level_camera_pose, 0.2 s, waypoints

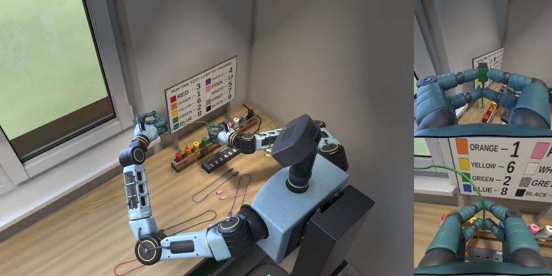R 2 1086 1150, -69 28 67, 69 -5 72, 0, tips 18 -3 132, 19 7 133, -19 9 132, -19 -7 132. L -207 859 995, 27 0 96, 96 0 -27, 10, tips 19 13 108, 19 -13 108, -19 -6 109, -19 7 109. Base. Camera 1294, -1 70 71, 100 2 0
R500772537431528567569495572000t500500500i500500500m500500500r500500500 L448715499527500596596500473010t500500500i500500500m500500500r500500500 B500500500

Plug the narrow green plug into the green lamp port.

R494779552437523574575497566000t500513493i500480489m500481490r500519490 L448715499528501596596500472000t500499499i500503498m500505497r500495497
